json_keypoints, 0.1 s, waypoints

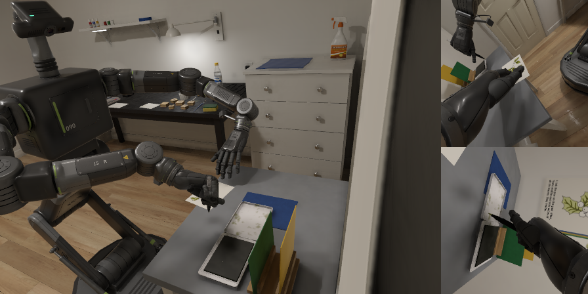R 675 -133 109, 60 -47 -65, 61 79 -2, 0, tips 64 96 80, 23 46 56, 5 45 53, -12 42 46, -29 43 50. L 556 206 33, -3 -10 -99, 11 99 -10, 14, tips 69 -88 87, 30 -113 119, 5 -120 125, -19 -113 120, -42 -96 104. Base. Camera 967 -565 562, -45 77 -45, 89 44 -12
{"right": {"points": [603.5, -76.6, 186.4, 669.4, -141.3, 109.0, 681.5, -125.4, 108.6], "thumb": [64.3, 95.7, 79.9], "index": [23.0, 46.2, 56.0], "middle": [5.1, 44.6, 52.8], "ring": [-12.2, 42.0, 46.4], "little": [-28.9, 42.7, 49.7]}, "left": {"points": [559.4, 217.9, 152.0, 557.5, 223.0, 30.9, 553.6, 189.4, 34.4], "thumb": [68.9, -87.6, 86.8], "index": [29.7, -112.9, 118.6], "middle": [5.3, -120.2, 125.4], "ring": [-18.9, -113.3, 120.2], "little": [-41.9, -95.9, 103.7]}, "base": [0.0, 0.0, 0.000]}

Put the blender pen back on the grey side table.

{"right": {"points": [603.3, -76.0, 185.4, 669.4, -140.9, 108.5, 681.6, -125.0, 108.1], "thumb": [64.5, 95.4, 80.1], "index": [23.3, 47.1, 55.9], "middle": [5.1, 47.2, 52.0], "ring": [-12.3, 44.0, 45.4], "little": [-29.1, 43.5, 49.6]}, "left": {"points": [559.2, 218.6, 151.8, 558.2, 230.5, 29.9, 553.2, 182.0, 35.0], "thumb": [65.9, -37.5, 116.8], "index": [21.7, -107.9, 122.6], "middle": [4.3, -64.2, 118.4], "ring": [-14.9, -72.3, 119.2], "little": [-36.9, -76.9, 105.7]}, "base": [0.3, 0.8, 0.000]}
